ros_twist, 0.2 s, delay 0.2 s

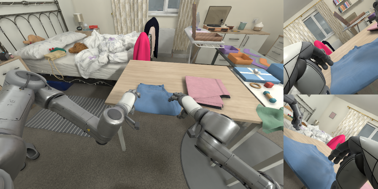R 554 -90 829, 49 29 -82, 71 42 57, 75, tips 11 5 134, 25 96 136, 7 96 135, -12 97 131. L 552 118 826, 56 -6 -83, -82 10 -56, 75, tips 11 -5 134, 25 -97 136, 6 -96 136, -12 -97 131. Base. Camera 138 14 1255, 75 13 -65, 16 -99 0

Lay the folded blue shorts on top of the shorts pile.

right_twist: {linear: {x: -0.013, y: -0.005, z: -0.051}, angular: {x: 0.15, y: -0.27, z: -0.05}}
right_gripper: {position: 0.075}
right_thumb: {thumb_x: 0.000, thumb_y: 0.000, thumb_z: 0.000}
right_index: {index_x: 0.000, index_y: 0.000, index_z: 0.000}
right_middle: {middle_x: 0.000, middle_y: 0.000, middle_z: 0.000}
right_ring: {ring_x: 0.000, ring_y: 0.000, ring_z: 0.000}
left_twist: {linear: {x: -0.017, y: 0.003, z: -0.046}, angular: {x: -0.05, y: -0.31, z: -0.03}}
left_gripper: {position: 0.076}
left_thumb: {thumb_x: 0.000, thumb_y: 0.000, thumb_z: 0.000}
left_index: {index_x: 0.000, index_y: 0.000, index_z: 0.000}
left_middle: {middle_x: 0.000, middle_y: 0.000, middle_z: 0.000}
left_ring: {ring_x: 0.000, ring_y: 0.000, ring_z: 0.000}
cmd_vel: {linear: {x: 0.000, y: 0.000}, angular: {z: 0.00}}
